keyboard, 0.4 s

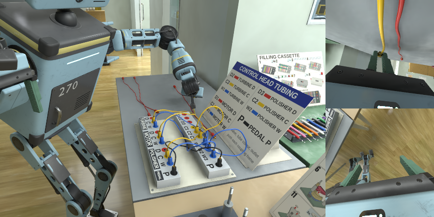R -299 214 353, 0 100 0, -37 0 -93, 110. L 182 491 1089, 23 59 78, -96 0 28, 14. Base. Camera 525, 0 47 88, 100 -1 0

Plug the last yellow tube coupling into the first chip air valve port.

L> a10 r66 s57 k19 q7 j4 x14
